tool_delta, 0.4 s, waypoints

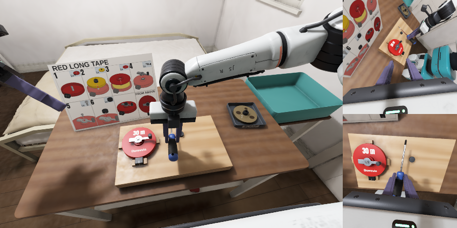R 3 447 259, -1 100 -4, 100 1 7, 27. L -326 297 280, 69 71 -13, 55 -63 -55, 46. Base. Head -8 50. Camera 1347, 0 77 64, 100 0 0

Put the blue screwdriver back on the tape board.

R499505545499504490473 B500500500
